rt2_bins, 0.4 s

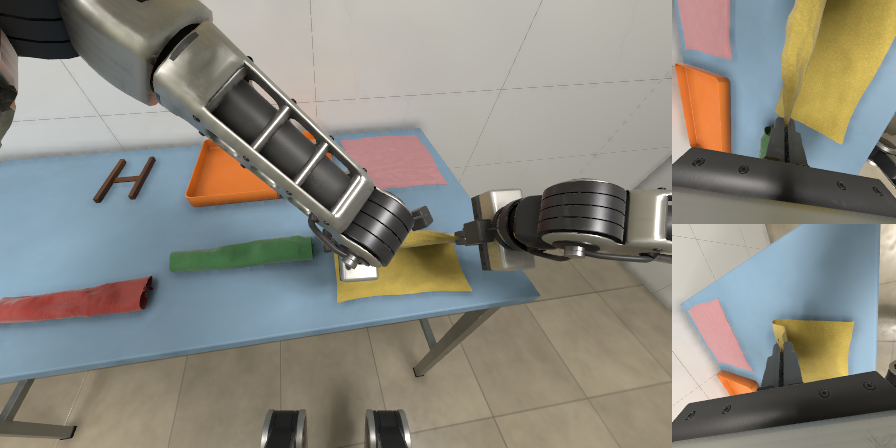R 408 -230 77, 53 8 -84, -84 -7 -54, 2. L 390 -19 79, 53 8 -84, -84 -7 -54, 2. Base. Head 0 49. Camera 118 0 444, 66 0 -75, 0 -100 0

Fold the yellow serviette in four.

0 105 126 98 131 116 128 248 104 125 98 131 115 129 248 128 128 128 128 128
